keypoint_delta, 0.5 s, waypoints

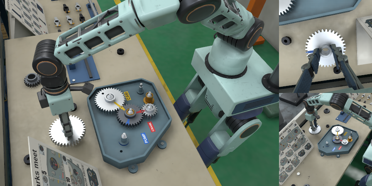R -179 722 479, 1 100 1, 41 0 -91, 33. Base. Camera 828, 5 75 65, 100 -7 0

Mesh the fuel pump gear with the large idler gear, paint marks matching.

R501494501504500488494500511 B500500500
